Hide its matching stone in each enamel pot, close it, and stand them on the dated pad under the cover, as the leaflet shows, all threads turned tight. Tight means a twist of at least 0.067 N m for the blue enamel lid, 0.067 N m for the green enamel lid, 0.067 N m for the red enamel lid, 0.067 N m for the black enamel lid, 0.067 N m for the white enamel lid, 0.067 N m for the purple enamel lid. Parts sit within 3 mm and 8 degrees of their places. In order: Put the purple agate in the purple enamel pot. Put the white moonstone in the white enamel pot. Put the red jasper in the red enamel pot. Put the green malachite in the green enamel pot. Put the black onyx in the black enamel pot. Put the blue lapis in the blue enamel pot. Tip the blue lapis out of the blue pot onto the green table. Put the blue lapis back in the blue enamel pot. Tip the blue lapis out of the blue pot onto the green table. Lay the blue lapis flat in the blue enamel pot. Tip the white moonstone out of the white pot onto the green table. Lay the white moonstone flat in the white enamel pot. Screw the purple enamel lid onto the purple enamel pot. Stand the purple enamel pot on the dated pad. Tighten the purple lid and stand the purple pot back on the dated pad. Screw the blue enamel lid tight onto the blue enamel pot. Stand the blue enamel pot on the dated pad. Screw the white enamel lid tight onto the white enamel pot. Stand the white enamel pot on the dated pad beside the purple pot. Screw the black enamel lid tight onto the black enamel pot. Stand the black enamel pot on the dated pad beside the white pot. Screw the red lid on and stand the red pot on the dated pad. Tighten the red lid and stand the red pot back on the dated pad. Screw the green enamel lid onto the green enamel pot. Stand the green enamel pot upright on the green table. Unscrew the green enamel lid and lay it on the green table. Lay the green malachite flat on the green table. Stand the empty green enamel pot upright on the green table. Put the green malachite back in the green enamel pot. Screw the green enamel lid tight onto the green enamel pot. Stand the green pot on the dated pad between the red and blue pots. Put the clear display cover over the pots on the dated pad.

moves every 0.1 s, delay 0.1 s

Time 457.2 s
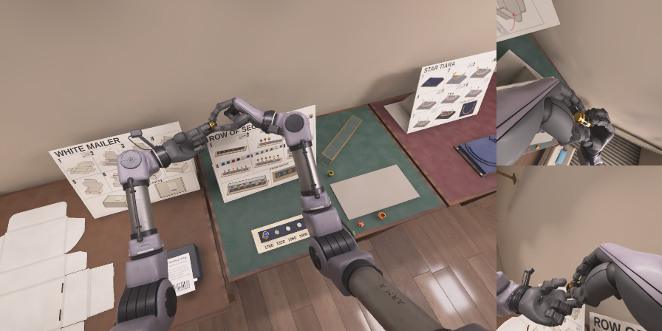C560 R474624358412541478458449575012t515533624i522562625m505559625r488544555l472541551e546636274 L467626357588460527485424437028t515475625i522431625m505431626r489460566l473462559e447633247 E483560

R501500501534483510500t500509497 L500499501474513494500
R501499501531485510500 L500499501477512494500
R501498501527486509500 L499500501480510495500
R501499501521489506500t501511497i500492497 L499500500484508496500
R500499501516491504500t502512496m500496498 L500499500488506497500
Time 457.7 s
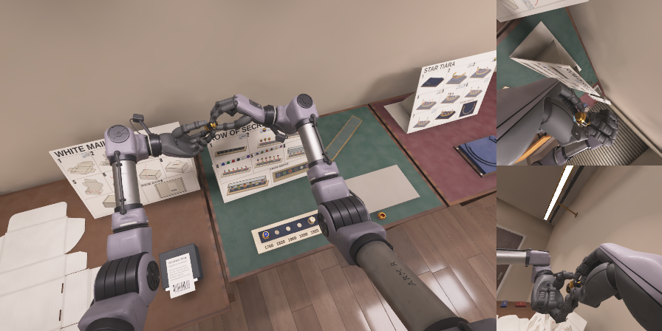C560 R474624359411539477457412520012t514533624i522561625m505559625r488544555l472541551e549620291 L467626357589461526466408481028t515475625i522431625m505431626r489460566l473462559e440618259 E483560

R500499499510494502500 L501500500493504498500
R500498499504497501500t502513496i499492497 L500500500
R500500499
Rt502511497m500497499
hold
